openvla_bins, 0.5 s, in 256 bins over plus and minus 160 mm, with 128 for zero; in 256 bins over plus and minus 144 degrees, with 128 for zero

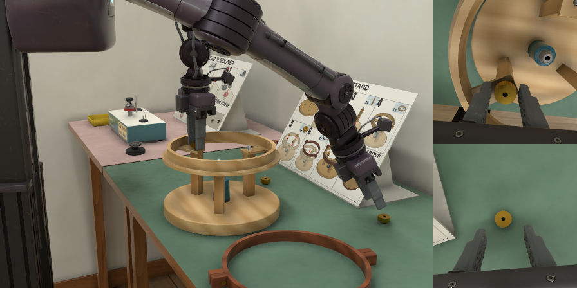R 343 118 1084, 48 82 32, 16 27 -95, 46. L -47 -5 1167, 0 96 27, 45 24 -86, 34. Base. Camera 471, 0 -96 -27

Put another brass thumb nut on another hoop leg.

128 128 128 128 128 128 107 128 128 128 128 77 113 78 128 128 128
